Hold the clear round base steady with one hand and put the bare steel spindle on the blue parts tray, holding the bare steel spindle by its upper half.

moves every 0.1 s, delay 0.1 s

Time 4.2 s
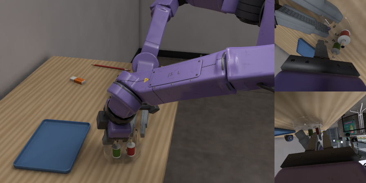C530 R499625404488550414599500486020e533556519 L479631406472590534517539409000e566550355

R499500500500500500480
hold
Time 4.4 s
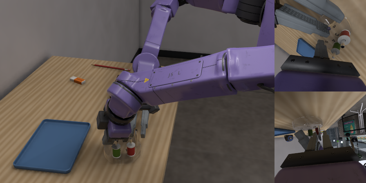C530 R499625404488550414599500486020e533556519 L479631406472590534517539409000e566550356

R499500500
L500504500
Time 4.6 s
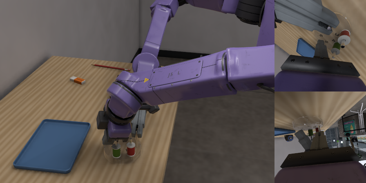C530 R499625404487550414599501486004e533556519 L479631406472590534517539409000e566550356

hold
R500500500500500499500
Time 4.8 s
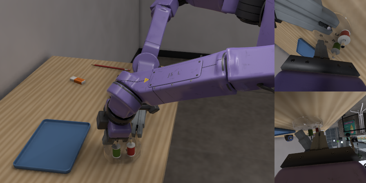C530 R499625404487550414599501486004e533556519 L479631406472590534517539409000e566550356

hold
hold
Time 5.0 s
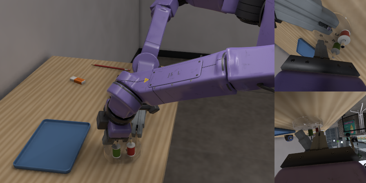C530 R499625404487550414599501486005e533556519 L479631406472590534517539410000e566550355

hold
R500499500
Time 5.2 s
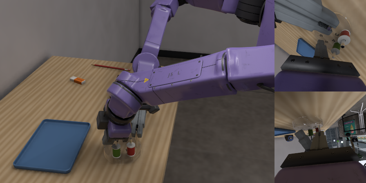C530 R499625404487550414599500486005e533556519 L479631406472590534517539410000e566550355

R500496500
R500491500
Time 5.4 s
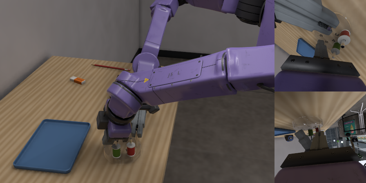C530 R499624404487550414599500486005e533556519 L479631406472590534517539410000e566550355

R499486500
R499484500e504494505
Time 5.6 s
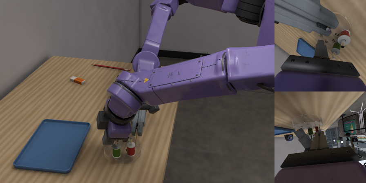C530 R499622404487550414599500486005e534554519 L479631406472590534517539410000e566550355

R499485500e505494504
R499491500
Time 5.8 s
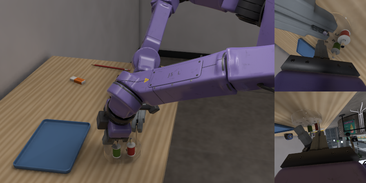C530 R499620404488550414599500486005e534554520 L479631406472590534517539410000e566550355

hold
hold
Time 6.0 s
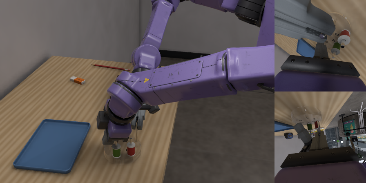C530 R499618404488550414599500486005e535553520 L479631406472590534517539410000e566550355

hold
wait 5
R498499509
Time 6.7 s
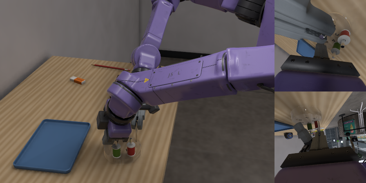C530 R499618404488550414599500486005e535553520 L479631406472590534517539410000e566550355

R497498519501500501500
R494496528506499504500
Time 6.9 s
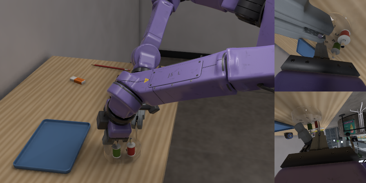C530 R498618407487550414599500486005e537553522 L479631406472590534517539410000e566550355

R492496531511498507500
R487496529517498509500
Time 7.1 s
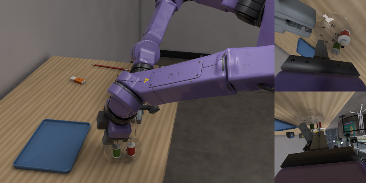C530 R498617411487552416599503486005e539554524 L479631406472590534517539410000e566550355

R483498526520498510500
R478499523522497511500
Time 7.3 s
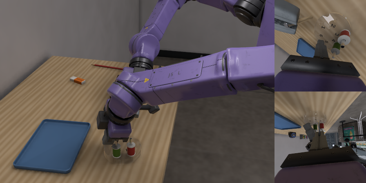C530 R496616416485560421599510489005e543554527 L479631406472590534517539410000e566550355

R474499521522496511500
R471499517522495510500
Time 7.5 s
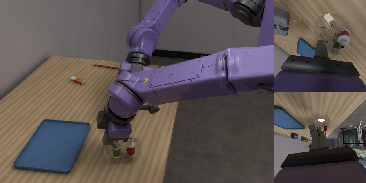C530 R493616420482568429598518492005e544553527 L479631406472590534517539410000e566550355

R469500514522495509500e479467478
R468501510523494509500
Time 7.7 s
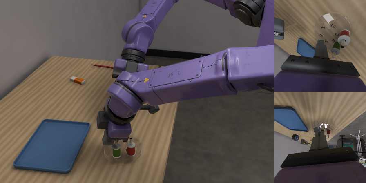C530 R488616423480576438597524498005e541549526 L479631406472590534517539410000e566550355

R468502507523494508500
R467502504522493508500
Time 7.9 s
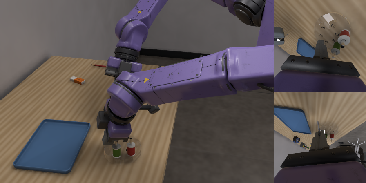C530 R482616425478582448596529505005e537543521 L479631406472590534517539410000e566550355

R466503502522493507500
R466504499522493506500
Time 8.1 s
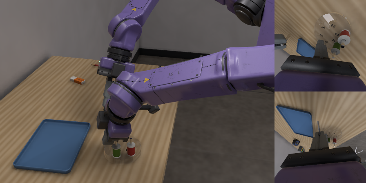C530 R477616426476588458594532513005e533536515 L479631406472590534517539410000e566550355

R467505498523493505500
R467505496522492504500
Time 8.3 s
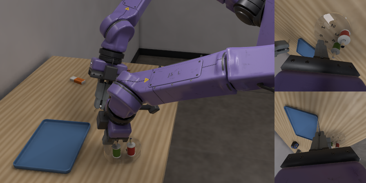C530 R471617426475592469592532521005e529531507 L479631406472590534517539410000e566550355

R467506495522492504500
R467508494522492503500
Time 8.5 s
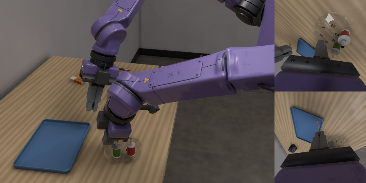C530 R465618425474595481590531530005e525528497 L479631406472590534517539410000e566550355

R468509493523492502500
R468511492523492501500
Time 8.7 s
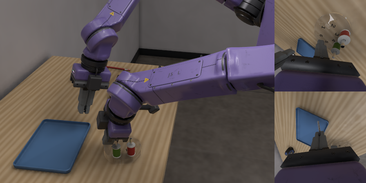C530 R460619424473596492588528538005e522526488 L479631406472590534517539410000e566550355

R470512491522492501500
R472513491521492500500
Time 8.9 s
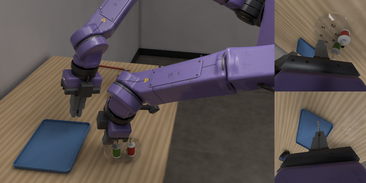C530 R454621423474596504586522546005e519527477 L479631406472590534517539410000e566550355

R475514491519493500500
R479515492517494499500
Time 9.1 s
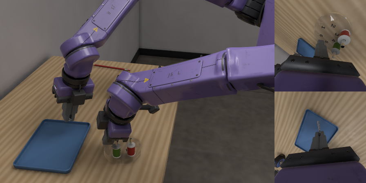C530 R450623421473595515584515553005e517530467 L479631406472590534517539410000e566550355

R483517493516494499500
R487517495514495499500
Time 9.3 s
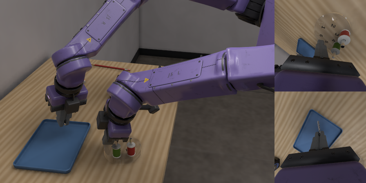C530 R446626420473594523582509557005e516535458 L479631406472590534517539410000e566550355

R491517496511496499500
R494517497507498499500
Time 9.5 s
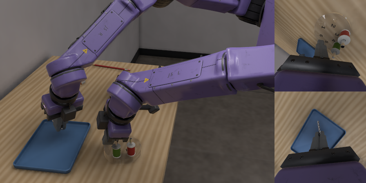C530 R444629419473591530580503560005e516540452 L479631406472590534517539410000e566550355

R497517497
R498515498
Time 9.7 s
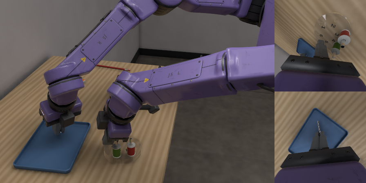C530 R443632418474590534579500561005e516544448 L479631406472590534517539410000e566550355

R499511499
R499507499
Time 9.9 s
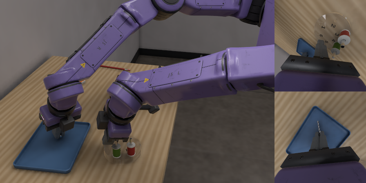C530 R443634418474590534579500561005e516547446 L479631406472590534517539410000e566550355

hold
hold
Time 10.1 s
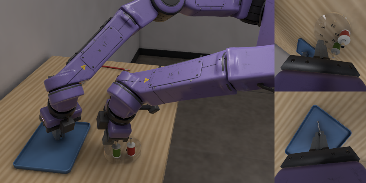C530 R443635418474590534579500561005e516548446 L479631406472590534517539410000e566550355

hold
R499502500500500500511
hold
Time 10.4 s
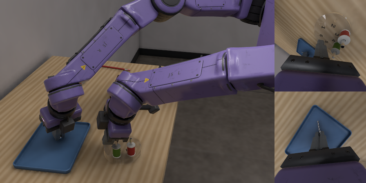C530 R443635418474590534579500561005e516548446 L479631406472590534517539410000e566550355

hold
hold
